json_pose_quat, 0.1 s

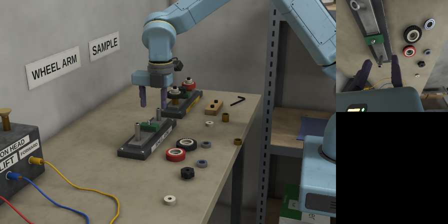R 557 180 973, 1 0 -100, -100 -4 -1, 47. Camera 191 1119 1337, 33 -87 -36, -94 -34 -3
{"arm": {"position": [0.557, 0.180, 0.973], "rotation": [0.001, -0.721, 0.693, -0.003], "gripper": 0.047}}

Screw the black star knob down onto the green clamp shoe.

{"arm": {"position": [0.526, 0.213, 0.971], "rotation": [0.002, -0.748, 0.664, -0.003], "gripper": 0.041}}
